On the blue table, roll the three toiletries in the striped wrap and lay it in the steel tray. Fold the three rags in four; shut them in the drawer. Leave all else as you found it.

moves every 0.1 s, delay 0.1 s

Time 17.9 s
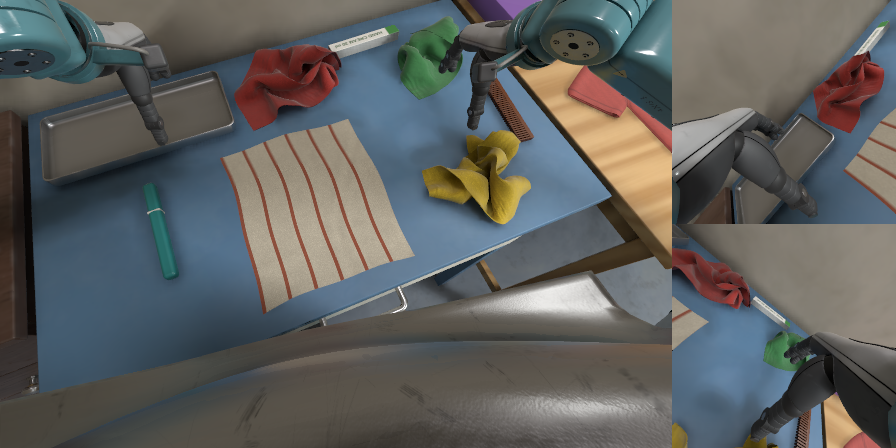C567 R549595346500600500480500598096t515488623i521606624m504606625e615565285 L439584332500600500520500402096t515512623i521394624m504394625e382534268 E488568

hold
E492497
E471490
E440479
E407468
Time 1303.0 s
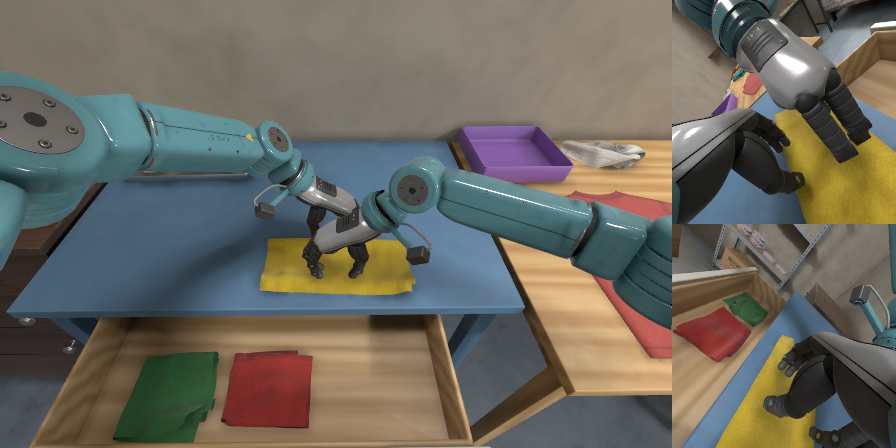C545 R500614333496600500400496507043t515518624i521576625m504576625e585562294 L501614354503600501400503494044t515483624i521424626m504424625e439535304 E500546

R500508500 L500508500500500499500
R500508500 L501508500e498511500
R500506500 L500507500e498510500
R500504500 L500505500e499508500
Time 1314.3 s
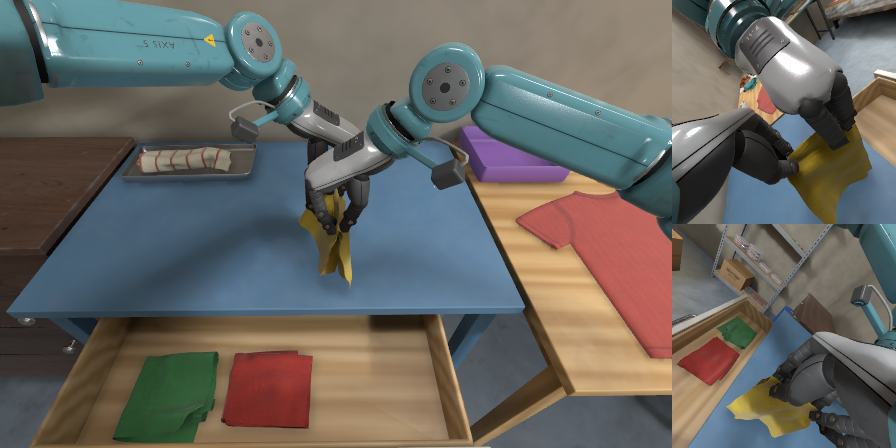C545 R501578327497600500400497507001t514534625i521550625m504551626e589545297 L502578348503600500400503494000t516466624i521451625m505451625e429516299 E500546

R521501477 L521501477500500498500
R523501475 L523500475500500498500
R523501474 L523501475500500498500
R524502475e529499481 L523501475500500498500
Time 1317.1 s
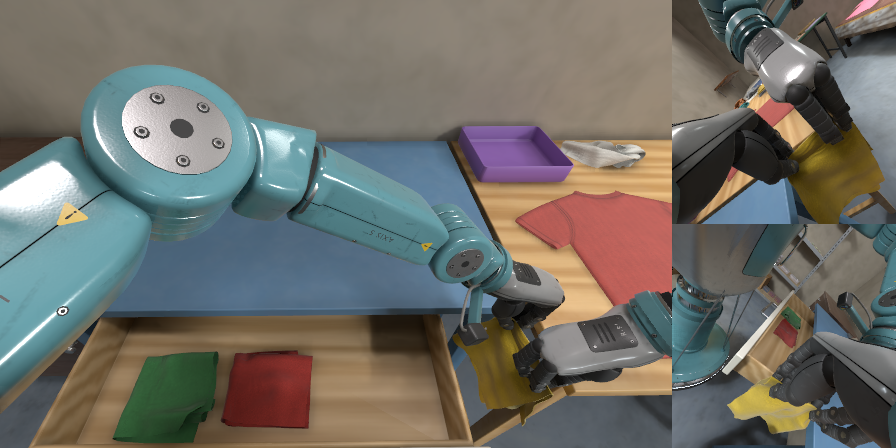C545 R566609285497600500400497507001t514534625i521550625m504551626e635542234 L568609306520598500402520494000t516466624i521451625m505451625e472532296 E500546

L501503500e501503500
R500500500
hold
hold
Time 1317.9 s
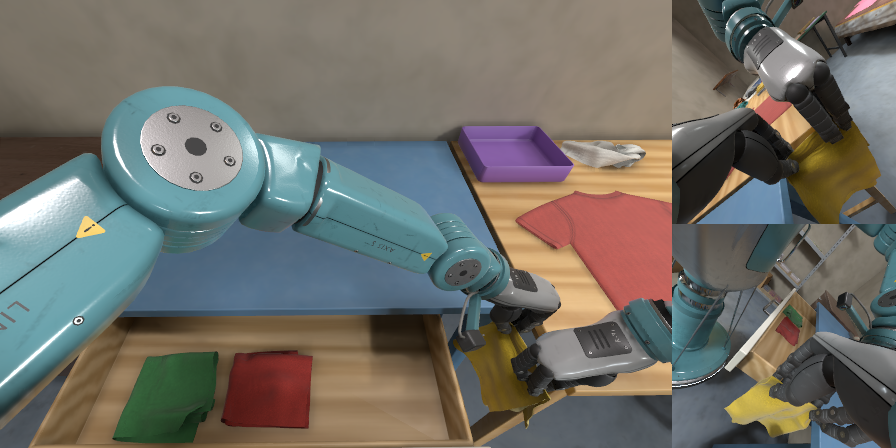C545 R567611285497600500400497507001t514534625i521550625m504551626e635542234 L568611306520598501402520493000t516466624i521451625m505451625e473534296 E500546

hold
hold
hold
R499500500500500501500 L499500500
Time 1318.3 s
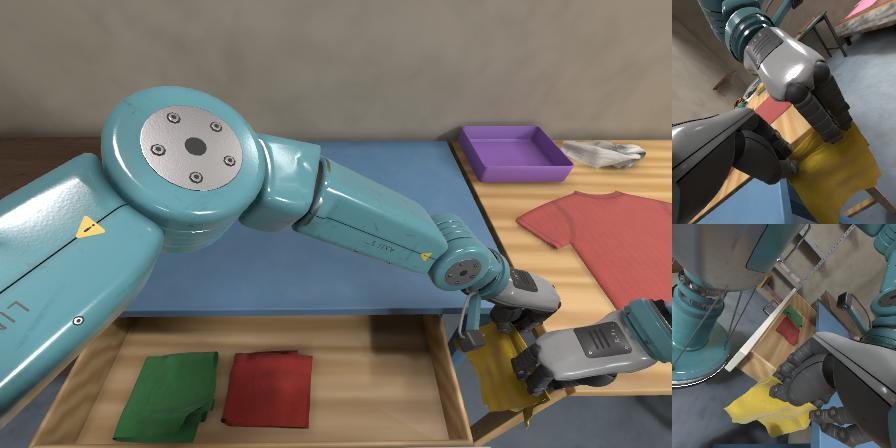C545 R567611285497600500400497507001t514534625i521550625m504551626e635542234 L568611306520598501402520493000t516466624i521451625m505451625e473534296 E500546

R496501500 L495501500
R492501500 L491501500
R486502500 L486502500
R481502500 L482502501
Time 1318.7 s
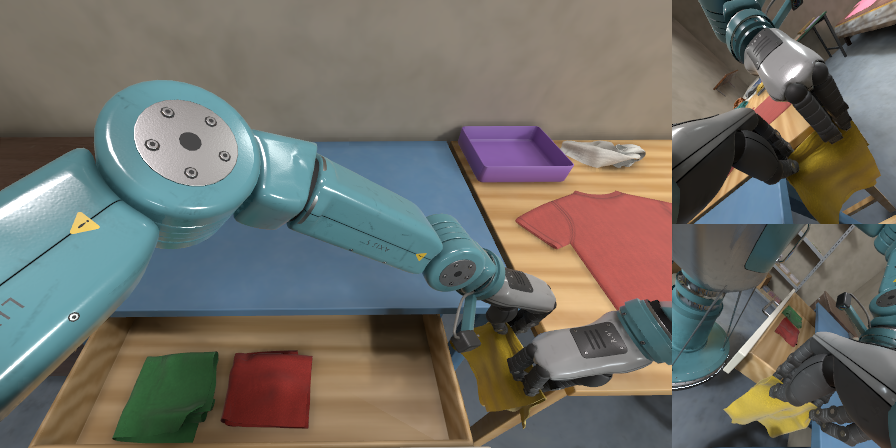C545 R565612285496600500400496508001t514534625i521550625m504551626e635543235 L566612306521598501402521493000t516466624i521451625m505451625e472532296 E500546

R479503500 L480502500
R479503500 L479503500501500500500
R480502500 L480503500
R480502500 L480503500
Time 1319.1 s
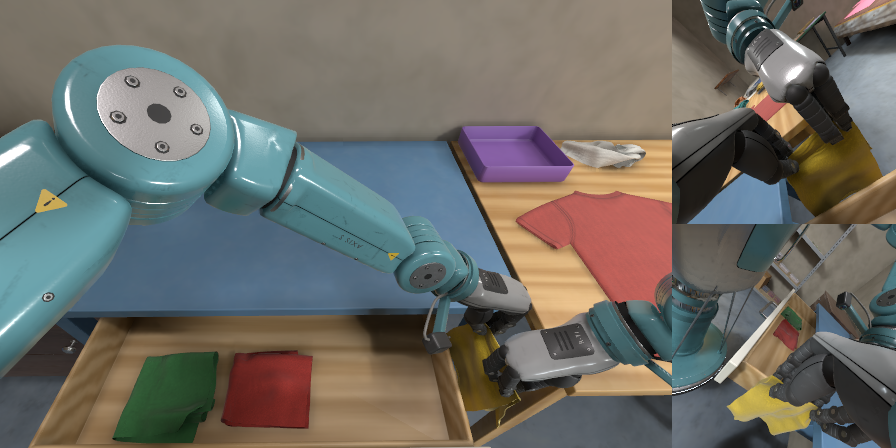C545 R557613285496600500400496507001t514534625i521550625m504551626e634546241 L558613306521598501402521493000t516466624i521451625m505451625e468527297 E500546

R480503500 L480503500e486495504
R480504500 L480504499e484499505
R481506500 L481507499e484501505
R482508500 L481509500
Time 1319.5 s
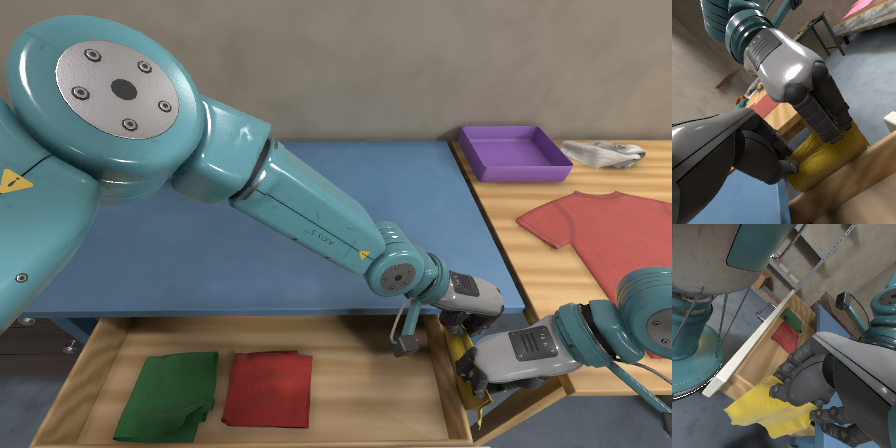C545 R548614286496600500400496508001t514534625i521550625m504551626e632551247 L550614306521598502402521493000t516466624i521451625m505451625e463525299 E500546

R482509500 L482509500
R482509500e492509516 L482509500
R482510499 L483510499e483509505
R483510500 L483511500e482511505
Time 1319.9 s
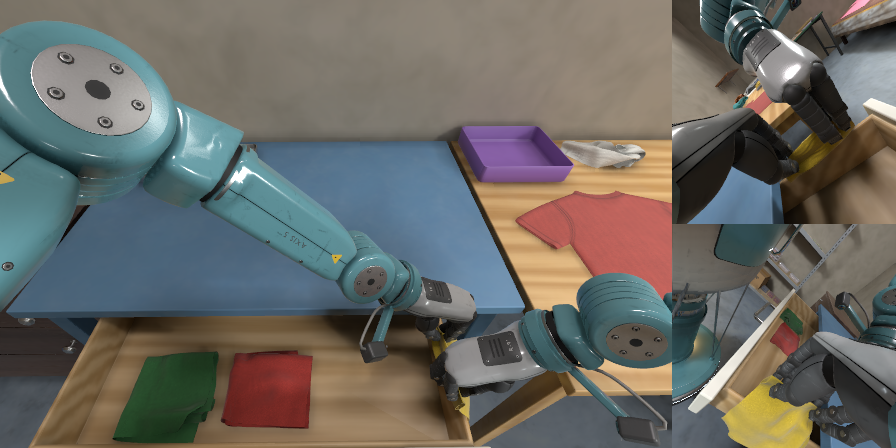C545 R540618286496600500400496508001t514534625i521550625m504551626e629556254 L542618306521598502402521494000t516466624i521451625m505451625e457526301 E500546

R484512500 L483512500
R485513500 L484513500
R485514500 L485514500
R485513500 L486513500e483515503
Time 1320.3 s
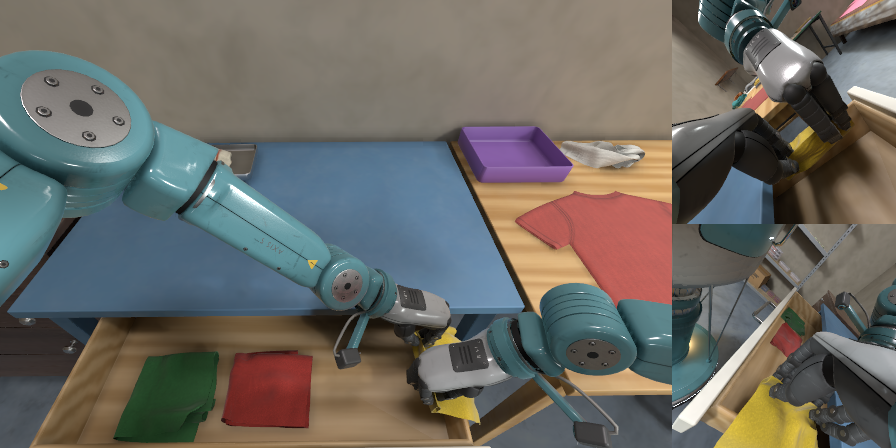C545 R534623286496600500400496508001t514534625i521550625m504551626e624561260 L535623306521598502402521494000t516466624i521451625m505451625e450531303 E500546

R488511500 L488511500e485512502
R492508500 L491508500
R496504500
L499501500
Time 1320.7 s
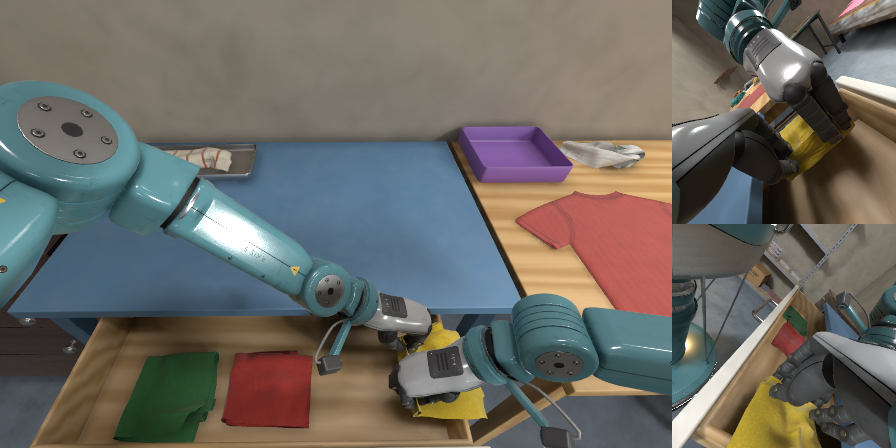C545 R528628286496600500400496507001t514534625i521550625m504551626e621566263 L530628306521598502402521494000t516466624i521451625m505451625e445536304 E500546

hold
L500500500
hold
hold
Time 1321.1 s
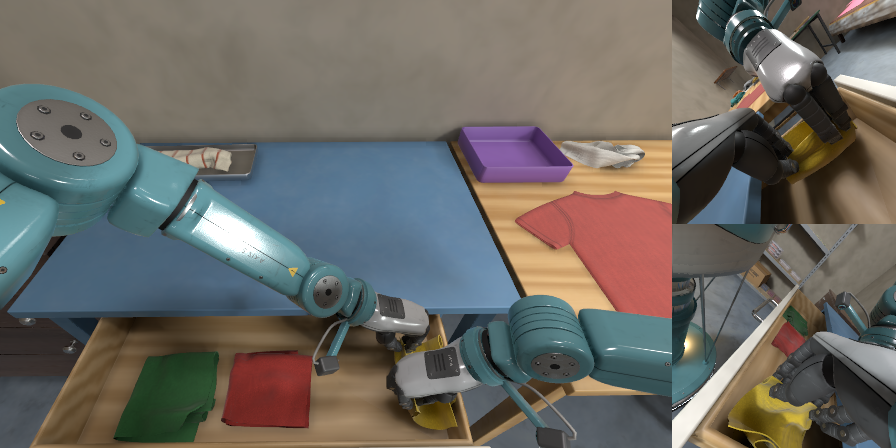C545 R528628286496600500400496508001t514534625i521550625m504551626e620566264 L529628306521598502402521493000t516466624i521451625m505451625e444536304 E500546

hold
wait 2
R497502500 L497502500
R493505500 L494505500
R489508499500499500500 L490508500
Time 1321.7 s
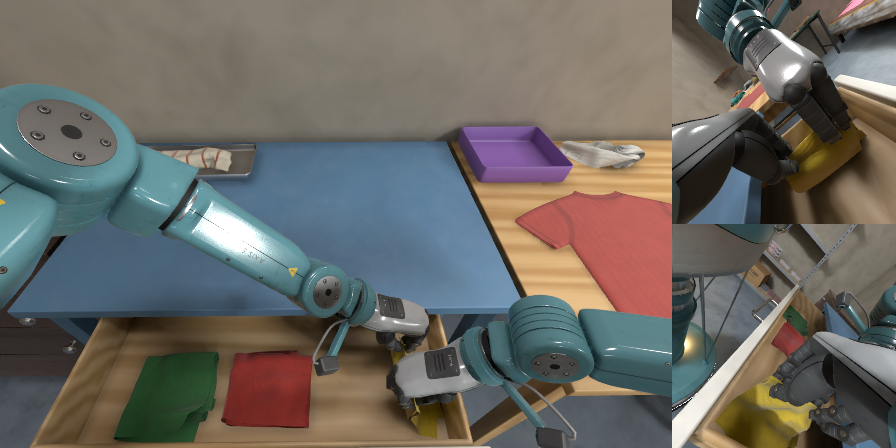C545 R528629286496600500400496508001t514534625i521550625m504551626e620566264 L529628306521598502402521494000t516466624i521451625m505451625e444537304 E500546

R487509499 L487510500
R486510500 L486511500
R486511500 L485511500
R486511500 L486511500500500501500
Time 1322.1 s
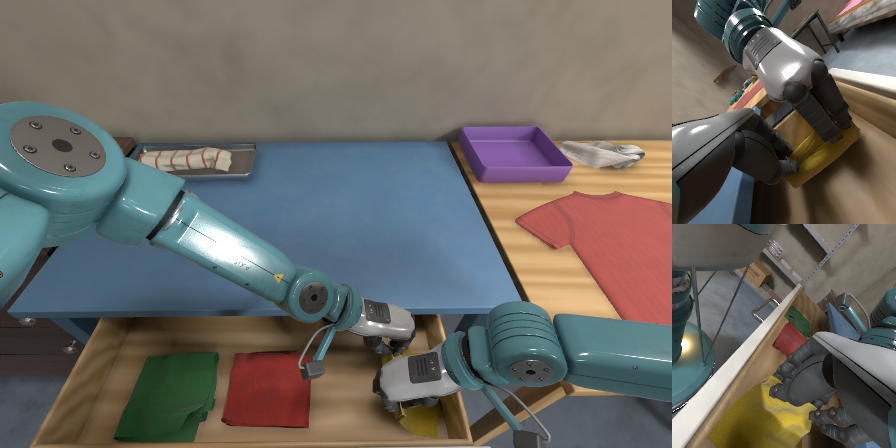C545 R523632286496600500400496507001t514534625i521550625m504551626e616571267 L524632307521598502402521493000t516466624i521451625m505451625e439540304 E500546

R485511500 L486511500
R485510499 L486511500500500501500
R485510499 L485510500499500501500
R485509500 L485509500500500502500
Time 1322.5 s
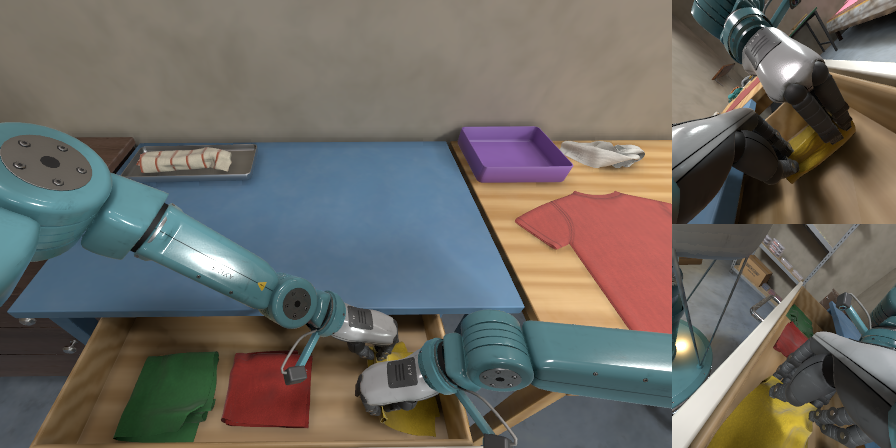C545 R516637286496600500400496507001t514534625i521550625m504551626e611576269 L518637306520598502402520493000t516466624i521451625m505451625e434544303 E500546

R485509500 L485509500500500502500
R485509500 L485509500500500502500
R485509500 L485510500
R485509500 L485509500500500502500
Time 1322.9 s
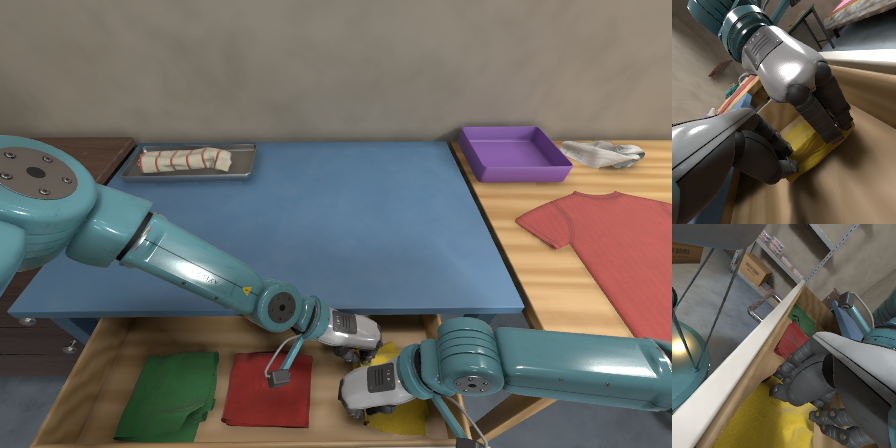C545 R510641286496600500400496507001t514534625i521550625m504551626e605581271 L511641307517599501402517493000t516466624i521451625m505451625e429547303 E500546

R485509500 L485509500
R488507500 L488507500500500502500
R491505500 L491505500
R496503500 L496502501
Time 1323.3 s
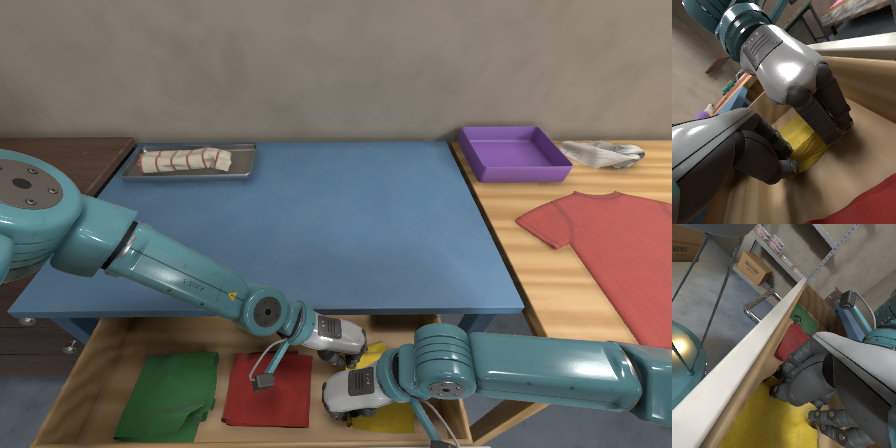C545 R504645286496600500400496507001t514534625i521550625m504551626e599585273 L505645306515599501401515493000t516466624i521451625m505451625e425549302 E500546

hold
R500500500
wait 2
R499500500t502513496i499496498m500498498 L499500500t500490497i500503498m499500498
R499499500t501502498i500507500m500507499 Lt500499499i500492501m499490500
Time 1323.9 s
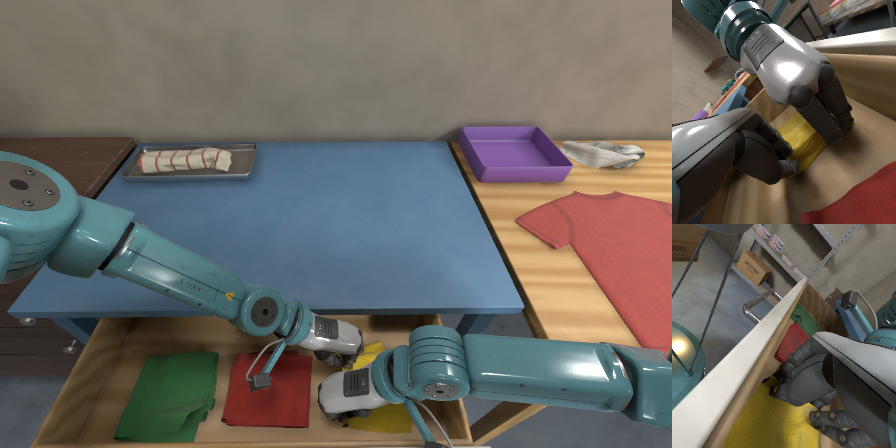C545 R503645286496600500400496507001t514534625i521550625m504551626e598585273 L504645307514599501401514493000t516466624i521451625m505451625e425549302 E500546

R498498500t501495499i500517501m500512498 L498499500t499505500i500483502m500486500
R498498500t501493500i500514500m500513499 L498497500t499508500i500484500m500486500
R498498500 L498497500t499507501i500490499
R498498500i500502499m500504500 L498498500t500503500i500497499
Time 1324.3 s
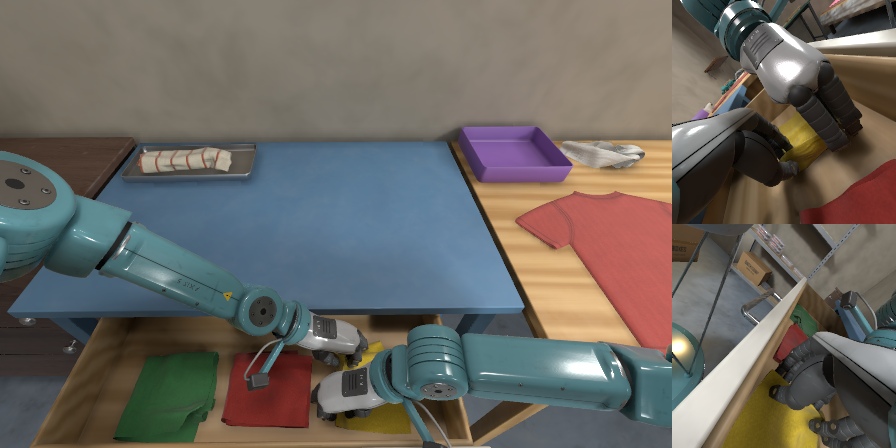C545 R502645286496600500400496507017t515531624i521564626m504562625e598585273 L503645307514599501401514493016t515469624i521437626m504438625e424549302 E500546

R498498500 L498498500
R498498500i500499500
Lm500501500
hold
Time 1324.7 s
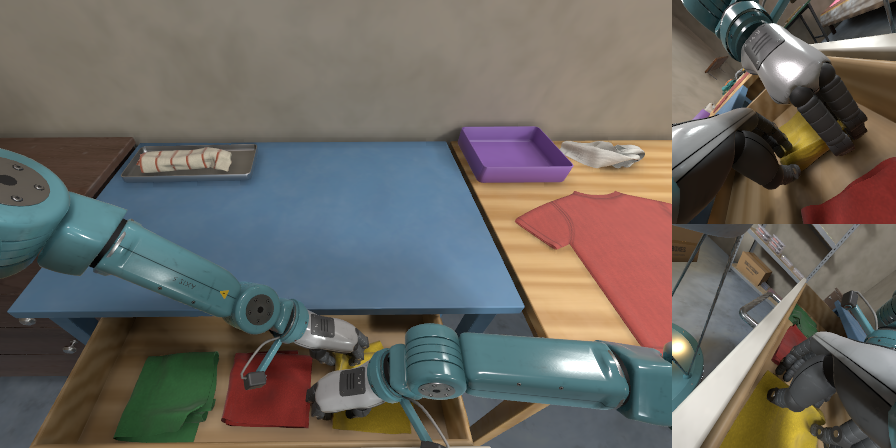C545 R501644286496600500400496507022t515528625i521566625m504566625e597585274 L503644307514599502401514493022t515472624i521434625m504434625e423548302 E500546

hold
R499498500 L499497499
R499495500 L498494499
R497491500500500499500 L497491500
R497489500 L496490500499500500500
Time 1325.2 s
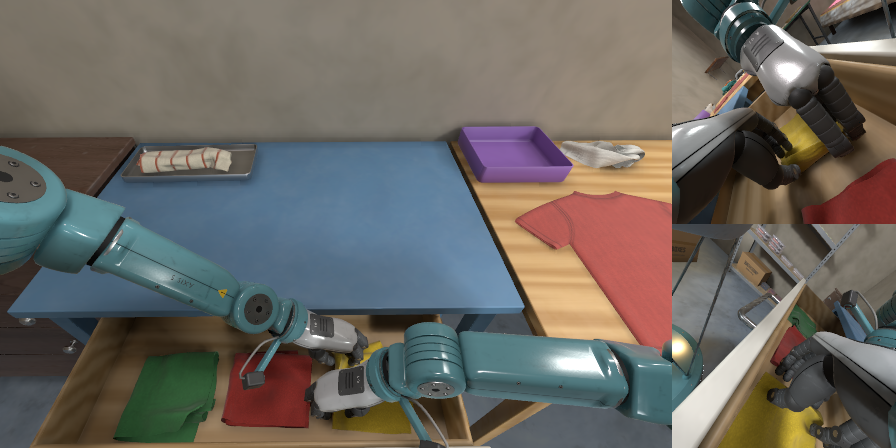C545 R501643286496600500400496507022t515528625i521565625m504566625e597585274 L502643306514599501401514493022t515472624i521434625m504435625e423546302 E500546

R496488500e498495508 L496488500
R496489501499501500500 L496488500
R497491501 L497490500
R498493500 L497493500
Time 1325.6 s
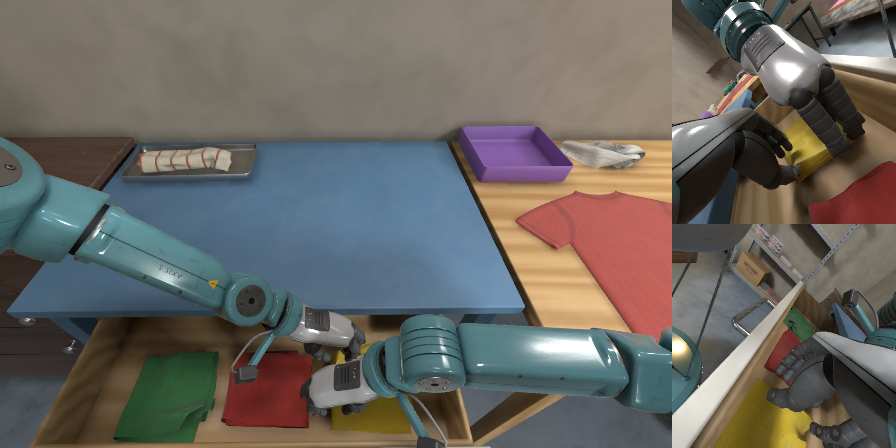C545 R499638286497600500400497507022t515528625i521565625m504566625e596583277 L501638306514599501401514493022t515472624i521434625m504435625e421542301 E500546

R499496500
hold
hold
R502493500t500497500i500503500m500503501 L498493500t500504500i500496500m500495500
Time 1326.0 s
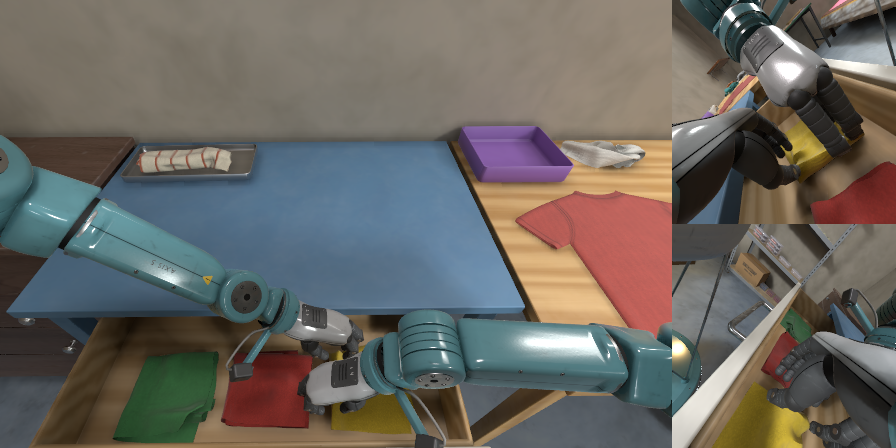C545 R499636286497600500400497508022t515528625i521565625m504566625e596583277 L500636306514599501401514493022t515472624i521434625m504435625e420540301 E500546

R504485501501501501500t500491500i500509500m500508501 L496484500t500509500i500491500m500491500
R507476501m500508500 L493474500500499499500i500492500
R510471501500502502500 L492468499500498498500
R511469503500502502500 L490466500500498498500
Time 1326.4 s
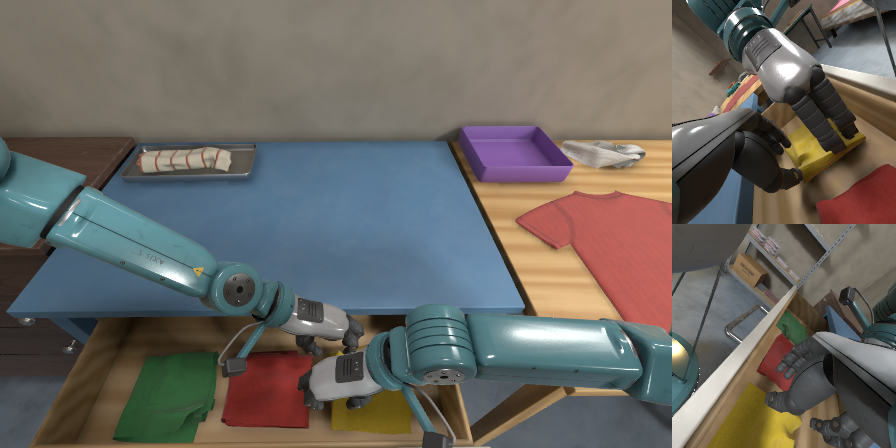C545 R500630286496600501400496508036t515521625i521572625m504572625e598581278 L498630306515599501401515493037t515479624i521427625m504427625e417535300 E500546

R513471504500503502500 L489469501501497498500
R518475509501506503500 L487475503501494497500
R523480514501509503500 L486481506501491496500e482484489
R525483518501511503500 L485485508501489496500
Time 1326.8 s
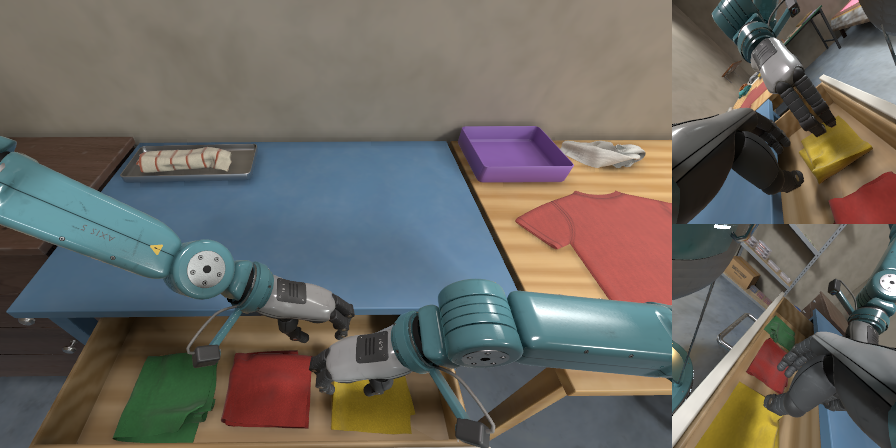C545 R506618288492600502401492514040t515519625i521574625m504574625e605574276 L494617307518598503403519487040t515481624i521425625m504426625e410524296 E500546

R526484520501512504500 L484487508501488495500
R527484520501512504500 L483487508501488495500
R528485519501512504500 L483487509502489496500
R527485519501511504500 L484487509502489496500
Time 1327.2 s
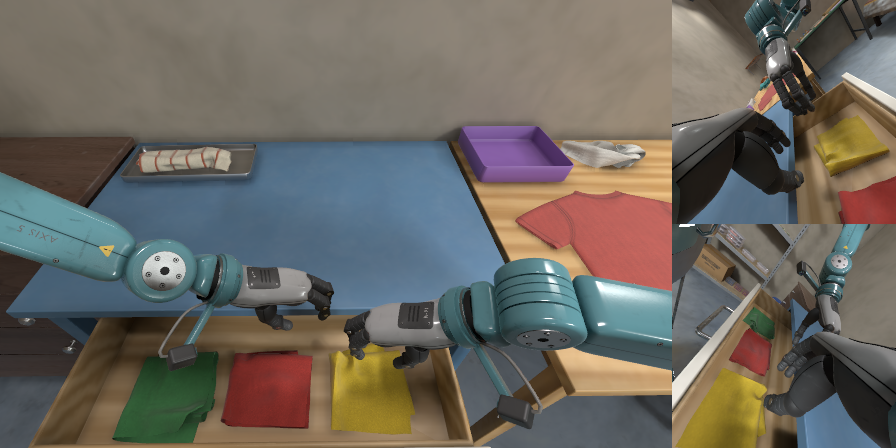C545 R517610296487599505406486530040t515519625i521574625m504574625e616568269 L487610310524597508408526471040t515481624i521425625m504426625e402520291 E500546

R527485519501511503500 L484488508501488496500e479501485
R527485520502512503500 L484489509502488495500
R526487521502513504500 L484490509502488495500
R526490522502513504500 L486491510503488495500
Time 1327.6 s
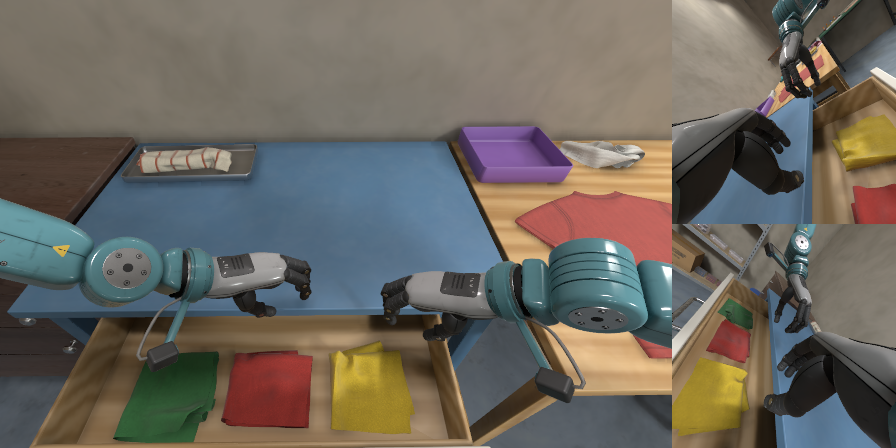C545 R529604305483598510413481545040t515519625i521574625m504574625e624561261 L480605315529595515416533457040t515481624i521425625m504426625e393520285 E500546

R526491524503514503500 L487492510505488495500e482513486
R525493525504515503500 L487494510505488495500e480519485
R525493525504515503500 L487495511505488494500e480519485
R525493525504515503500 L488494511506488494500e484521486
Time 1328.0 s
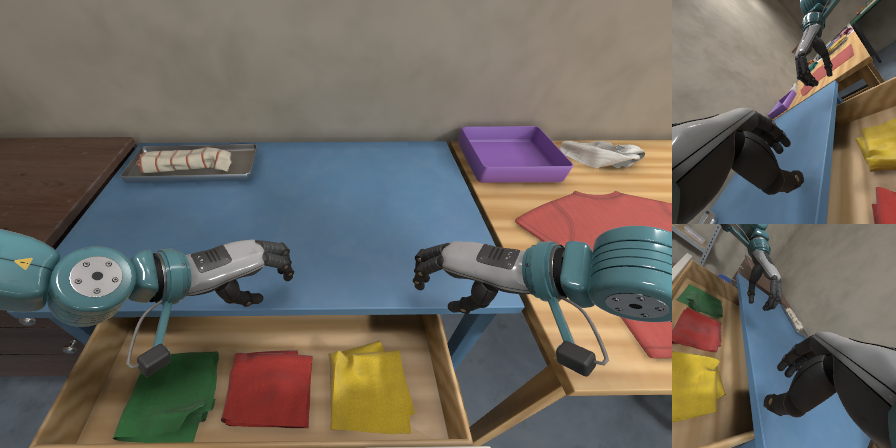C545 R540600315481597517425474561040t515519625i521574625m504574625e628557254 L474602319532591526427541445040t515481624i521425625m504426625e385525279 E500546

R525493525504515504500 L488495511505487494500e486521487
R525493526504515504500 L487495511505487494500e486521486
R524493524503515503500 L487495510505488495500e489521487
R519494520503512502500 L490496508504490496500e492517490
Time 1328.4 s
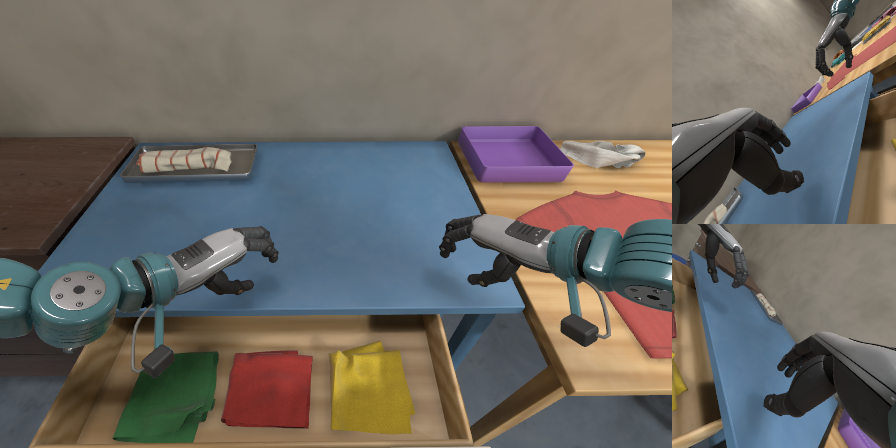C545 R550597326480594527442467574040t515519625i521574625m504574625e630555249 L469599325534586539443552436040t515481624i521425625m504426625e379533273 E500546

R514496514502509502500 L493497506503493497500e495512493
R508498508 L497498504502496498500
R502500503501502500500
L500500500
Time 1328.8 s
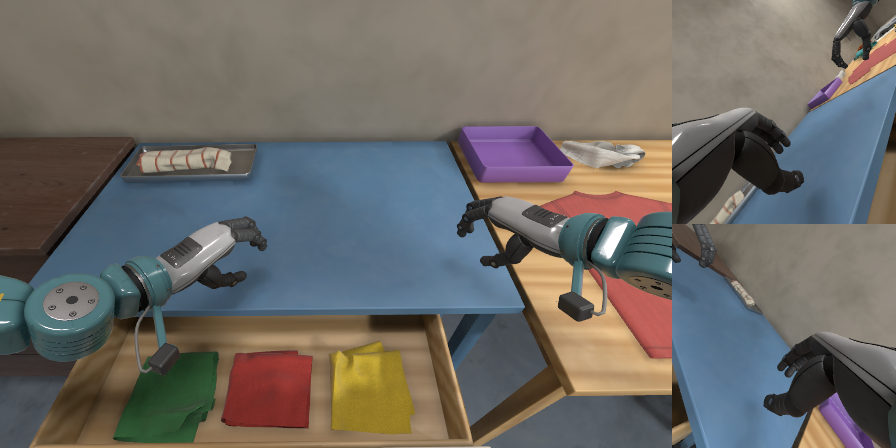C545 R557595332481593532454463581040t515519625i521574625m504574625e631555249 L466598328533582546453557433040t515481624i521425625m504426625e376538270 E500546

R500500499500500500500
hold
R500500500
E500502
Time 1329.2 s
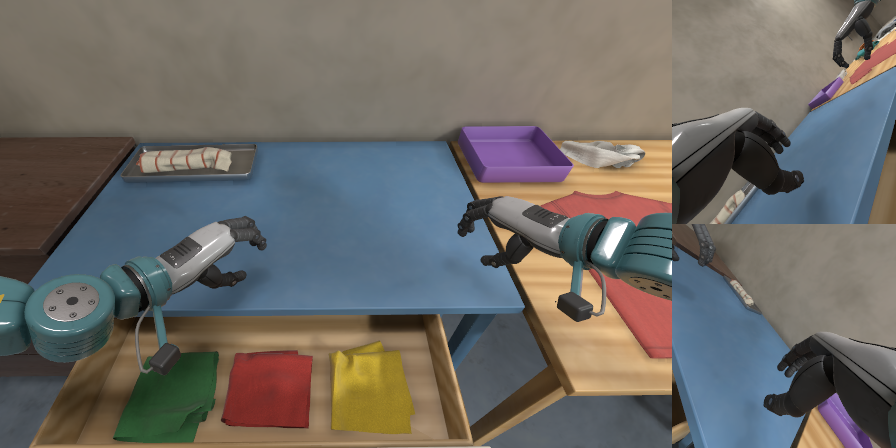C545 R557595332482593533454463581040t515519625i521574625m504574625e631555248 L466597328533582547453557433040t515481624i521425625m504426625e376538270 E500546

E500517
E500540
E500557
E500554
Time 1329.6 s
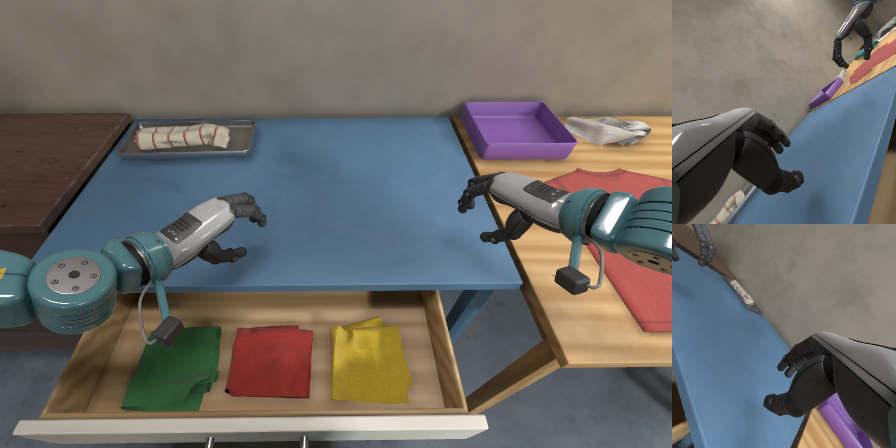C551 R557593334482593532454463581040t515519625i521574625m504574625e631553250 L466596329533582547453557433040t515481624i521425625m504426625e376537271 E500551

hold
hold
hold
hold
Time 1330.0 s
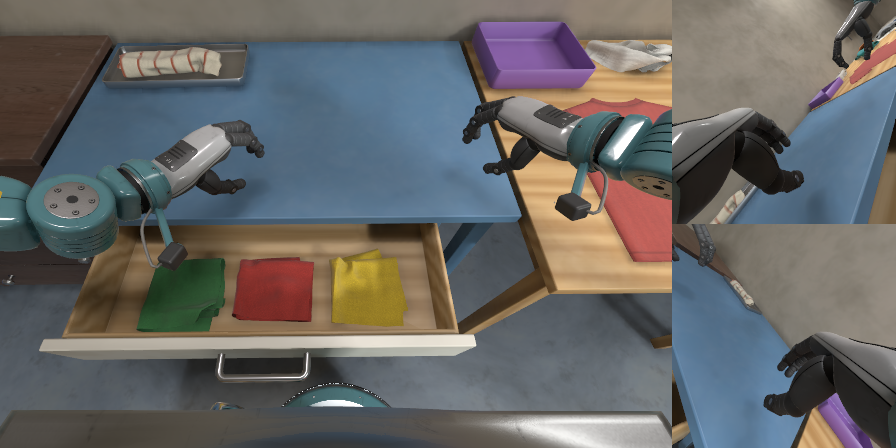C560 R557591336482593532454463581040t515519625i521574625m504574625e631550252 L466593331533582547453557433040t515481624i521425625m504426625e376534273 E500560

hold
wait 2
Le499504498
Le496512493
Le495519490
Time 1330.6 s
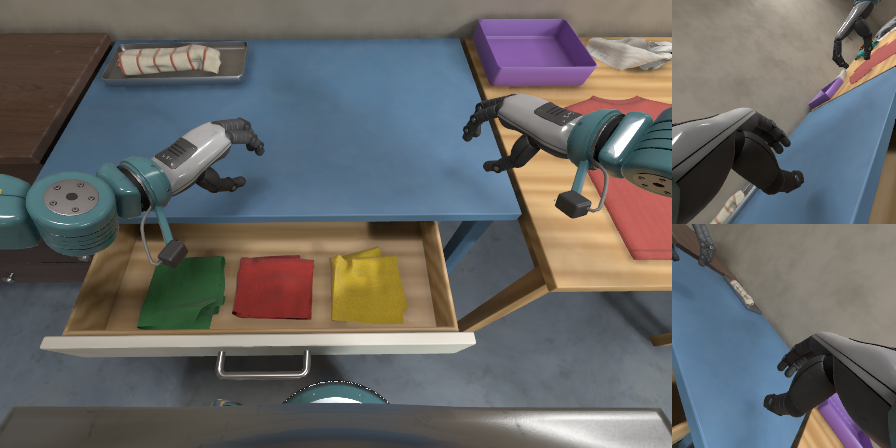C560 R557590336482593532454463581040t515519625i521574625m504574625e631550252 L466593331533582547453557433040t515481624i521425625m504426625e376534273 E500560

L500500500e494521488
Le495521488
Le496520488
Le497519489
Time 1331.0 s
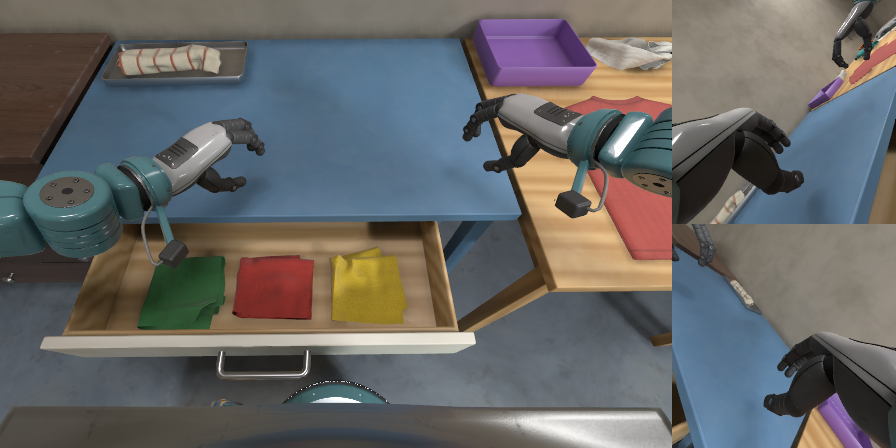C560 R557591336482593532454463580040t515519625i521574625m504574625e631550252 L466593331533582546453557433040t515481624i521425625m504426625e374543269 E500560

Le498518490
Le499518490
L500500500e499518490
Le500518490
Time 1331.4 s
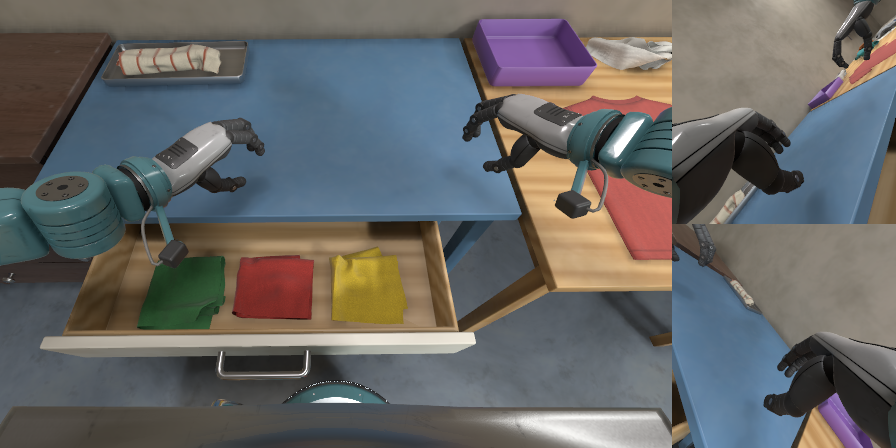C560 R557591336482593532454463581040t515519625i521574625m504574625e631551252 L466593331533582546453557433040t515481624i521425625m504426625e373550264 E500560

Le501518490
Le502518490
Le503519491
Le503519490
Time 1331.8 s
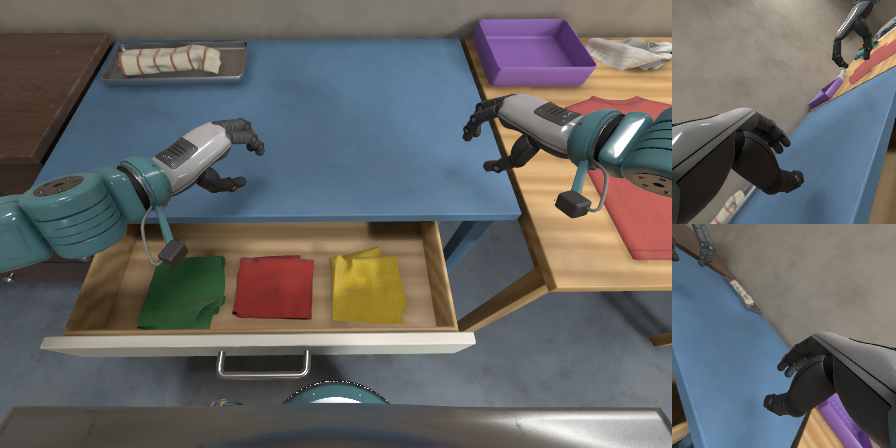C560 R557590336482593532454463580040t515519625i521574625m504574625e631550253 L466593331533582546453557433040t515481624i521425625m504426625e373558260 E500560

Le504520490
Le505520489
Le507521489
Le508522489
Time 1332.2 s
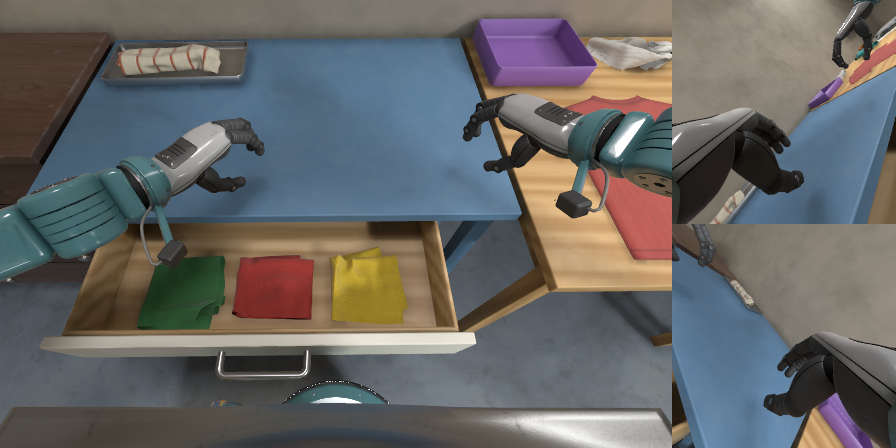C560 R557590336482593532454463580040t515519625i521574625m504574625e631550252 L466593331533582546453557433040t515481624i521425625m504426625e375566256 E500560

Le510524488
Le512525488
Le514525488
Le516526487
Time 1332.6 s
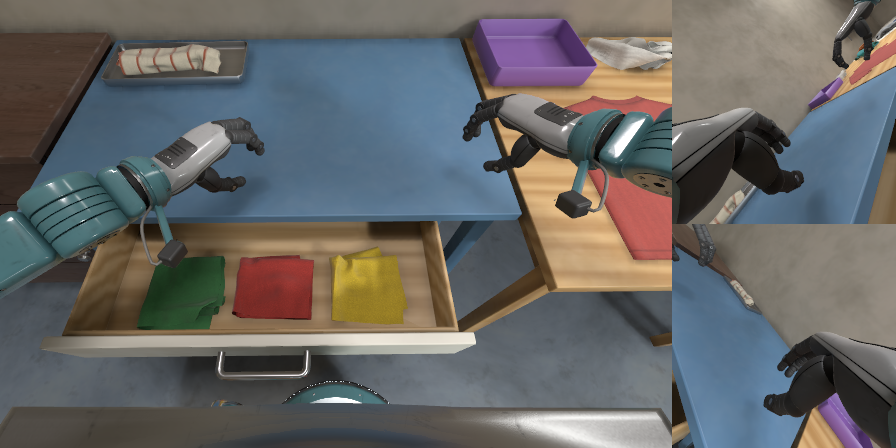C560 R557590336482593532454463581040t515519625i521574625m504574625e631550252 L466593331533582546453557433040t515481624i521425625m504426625e379576251 E500560

R498500499500499500500t500505500i500496500m500497500 L499500499500501501500t500497500i500503500m500503500e514521488
R494502495499496499500t500506500i500495500m500496500 L496501495499503502500t500496500i500504500m500504500e501504492
R488504491499493499500t500506500i500495500m500496500 L493503490498506503500t500496500i500504500
R481506487498489498500t500505500i500495500m500496500 L488504485497509504500t500497500i500504500m500503500
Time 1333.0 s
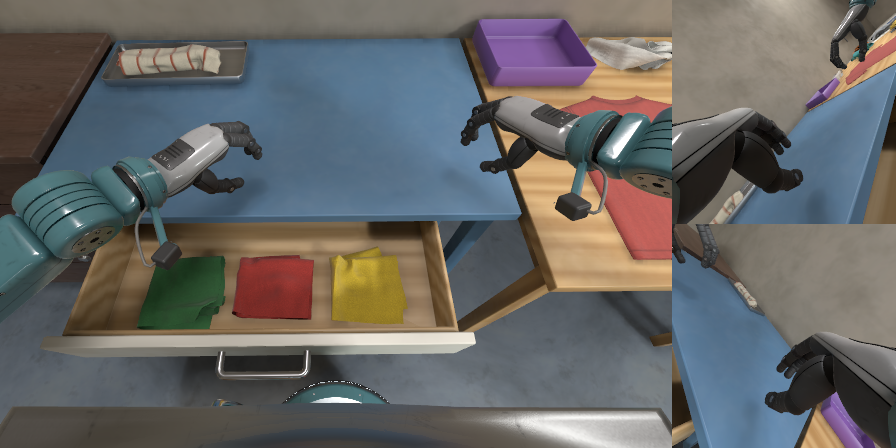C560 R555591335481593531451464579032t515524625i521570625m504571625e630550253 L465593330533583544450555434034t515478624i521429625m504429625e383583246 E500560

R477507484498486498500t500504500i500495500m500496500 L485504482495512505500t500500501i500501500m500500501
R475507483498485497500t500504500i500495500m500496500 L484505480494513506500t500496500i500503500m500501500
R475508482497485497500t500505500i500495500m500496500 L484505480494513506500t500499500i500501500m500501500
R475508482497485497500i500495500m500496500 L484505480494512506500t500497500i500502500m500502500
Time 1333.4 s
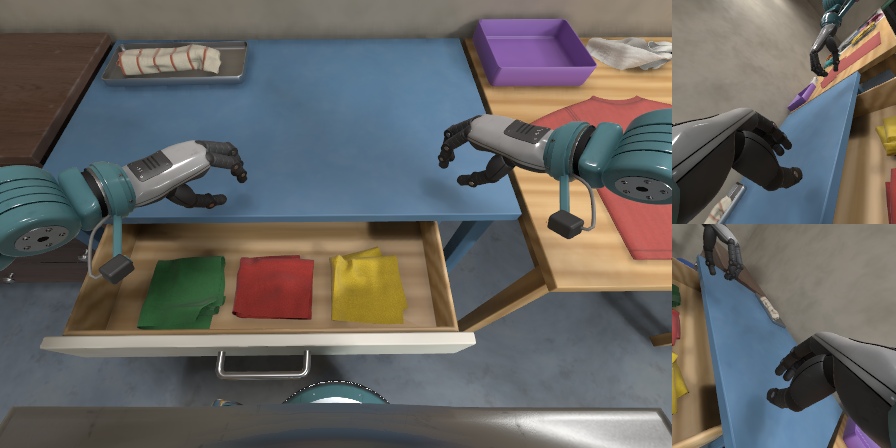C560 R545594328479595524435468568021t516529625i521564625m504567625e629552256 L459596321533589533435546440029t515475624i521432625m504430625e372566246 E500560

R475508483497485498500t500504500i500495500m500496500 L483505480494512506500t500501500i500499500m500501500
R474508483497485498500t500505500i500495500m500496500e492504516 L484506480494512506500t500500501
R474508483497486497500t499505500i500495500m500496500 L485506480495512506500t500501500i500499500
R475510485498486497500t499505500i500494500m500496500 L486508479495513506500
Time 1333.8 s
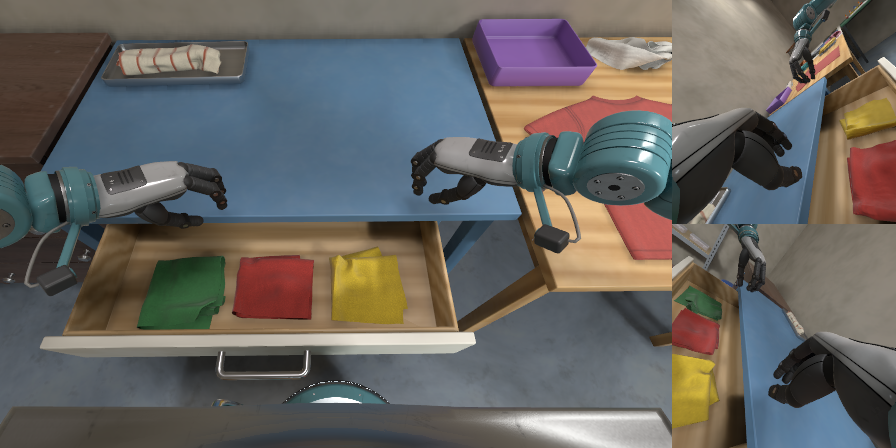C560 R534598320478596516420473554010t516534625i521558626m504562625e626554262 L451598312529593520421535450028t515475625i521431625m504432625e366550244 E500560

R475513487498487497500t500505500i500494500m500495500 L487511479494513506500
R475517491498488496500t500505500i500495500m500495500 L488515479494512506500
R475519493498488495500t500505499m500495500 L489517479494512506500
R475520494498489495500m500495500 L489519479494512506500
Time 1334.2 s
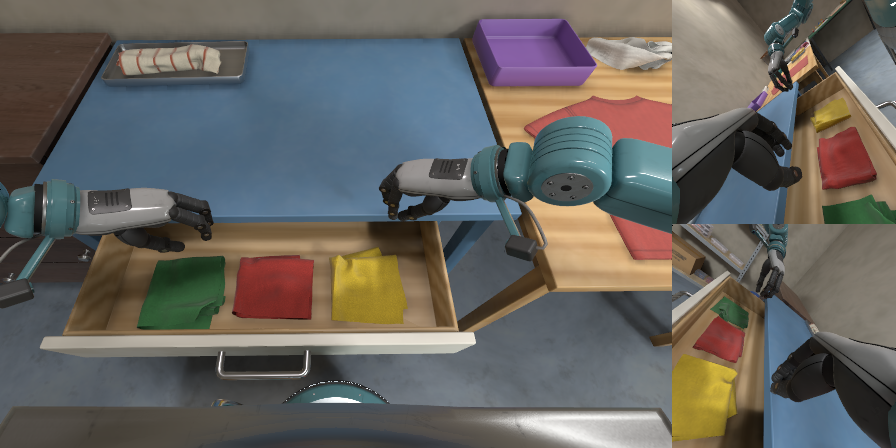C560 R523604315482598509410480538000t515540625i521552626m504556625e620559270 L446603303523597508411525462028t515475624i521431625m504432625e365545242 E500560

R475520495498489495500t500502500i500498499m500498500 L489519479495512506500
R475520495498489495500t501505498i499495498m500500499 L489519479495512506500
R475520494499489495500t501505498 L489519479495511507500
R476520494499489495500 L490519479495511507500
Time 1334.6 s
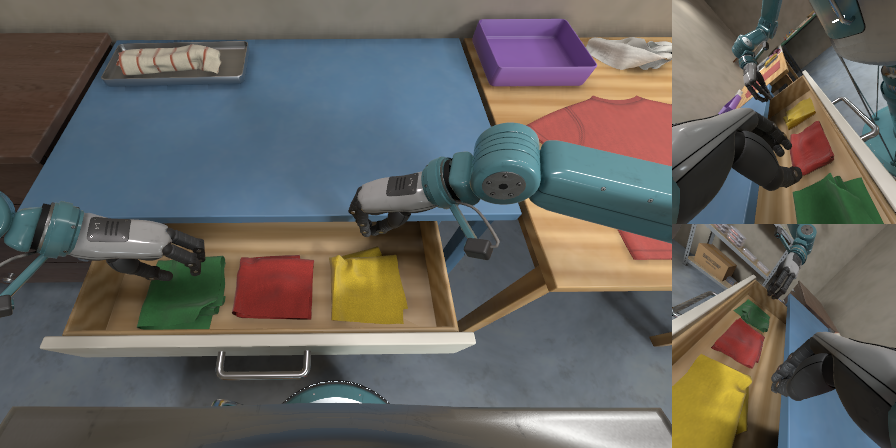C560 R513613313488599503403488523000t515542624i521551626m504553625e610564279 L441612294515599497404514477028t515475624i521431625m504432625e365545241 E500560

R478521495499490496500t501504499 L491520481495511506500
R482524497499493497500 L493524484495508504500
R486528498499495497500e482509508 L495527487496505503500
R489530499500497498500 L497528489497503503500
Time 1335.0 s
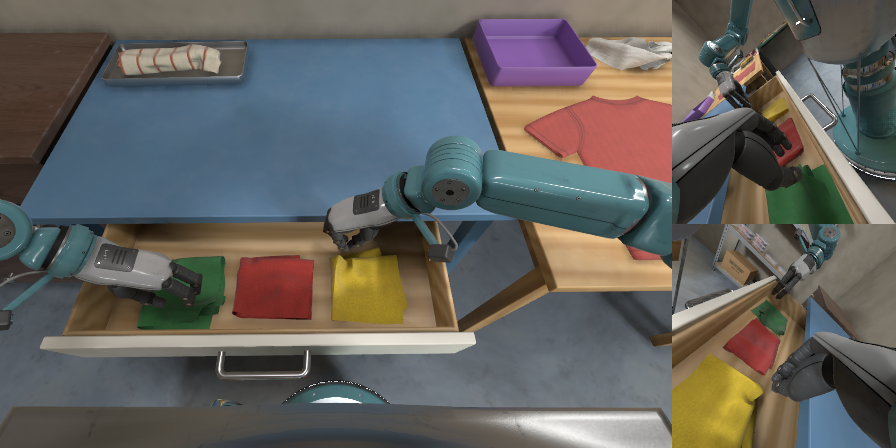C560 R505622311494600501401494510000t515542624i521551626m504553624e600569285 L437621286507599489401506490028t515475624i521431625m504432625e366549242 E500560

R491528500500498498500 L498527492498502502500
R493523499 L499523494499501502500
R495516500500499499500t501504499i500497499 L499516496499501501500
R498508500
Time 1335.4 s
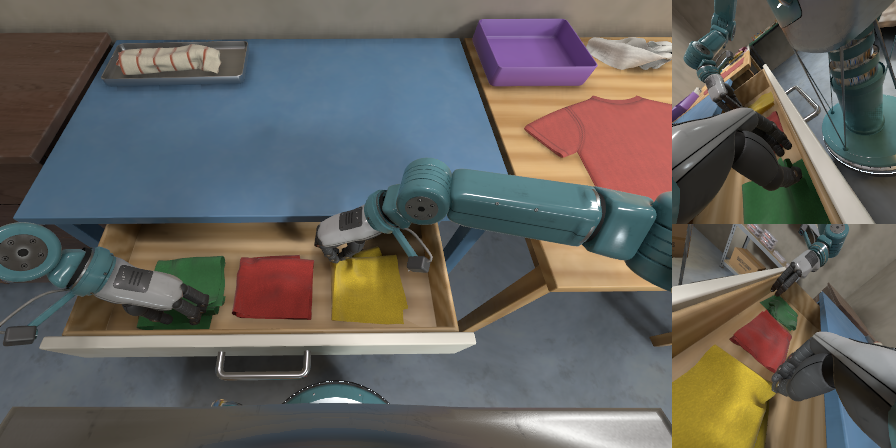C560 R501633310496600500400496508000t515542624i521551626m504553624e594573287 L436632282503599486400502493028t515475624i521431625m504432625e367554242 E500560

L500502499
L500500500
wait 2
Ri500497499
R500501500t500503499 L500501500
R500502500 L500502500
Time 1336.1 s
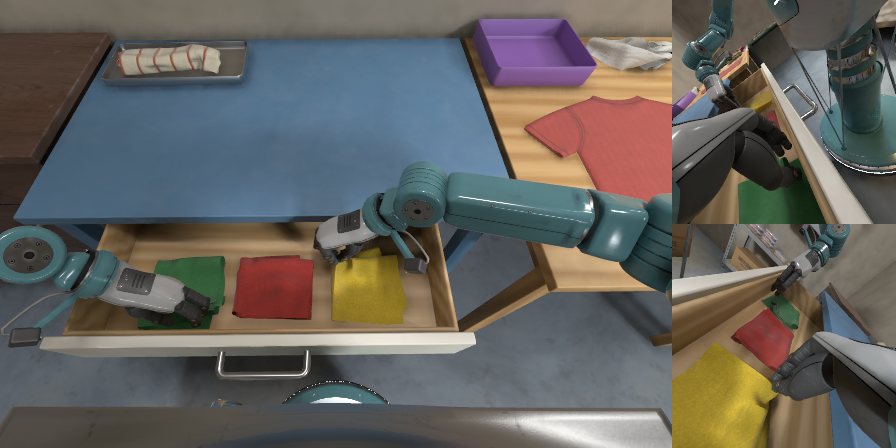C560 R501634310497600500400497507000t515542624i521552626m504553624e593574287 L436633282503599486400502493028t515475624i521431625m504432625e368556242 E500560

R500504500 L500504500
R499505500 L500505500501500500500
R499506501 L500505499
R500506501 L500505499501500499500
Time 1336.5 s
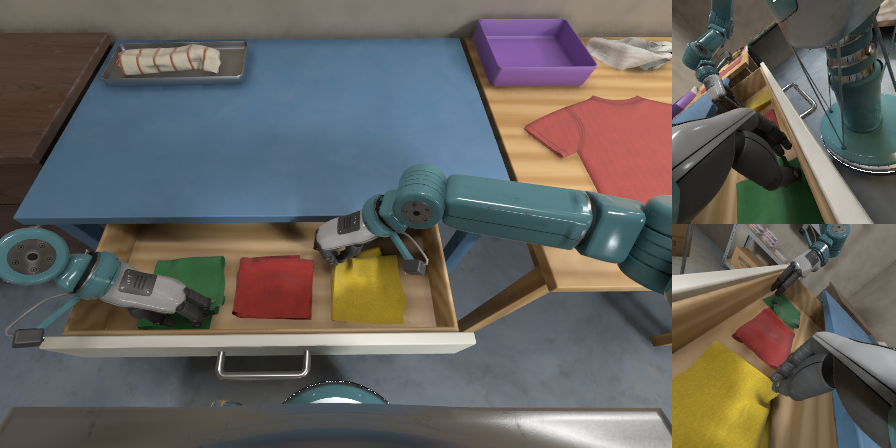C560 R501636310496600500400496507000t514542624i522552626m504553624e592575286 L436634282503599486400502493028t515475624i521431625m504432625e368556242 E500560

R500506500t501506498i499494498m500499500 L499506499
R500506500t502511496i499490496m500498499 L500506500
R500506500t502513495i499489496m500497499 L500505500
R500506501 L500505500
